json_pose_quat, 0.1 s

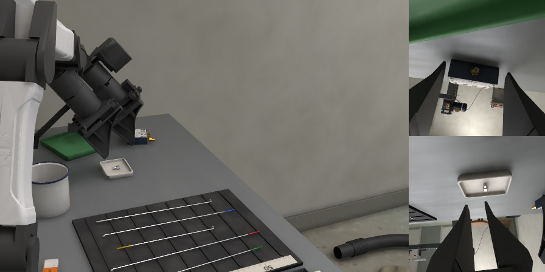R 297 69 52, 60 -4 -80, -3 100 -7, 21. L 414 235 6, 63 -20 -75, 30 95 0, 75. Camera 40 -922 536, 41 82 -40, 90 -43 5
{"right": {"position": [0.297, 0.069, 0.052], "rotation": [0.315, -0.026, 0.948, -0.027], "gripper": 0.021}, "left": {"position": [0.414, 0.235, 0.006], "rotation": [0.349, 0.140, 0.925, -0.055], "gripper": 0.075}}

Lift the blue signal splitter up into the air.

{"left": {"position": [0.414, 0.235, 0.007], "rotation": [0.349, 0.141, 0.925, -0.056], "gripper": 0.045}}
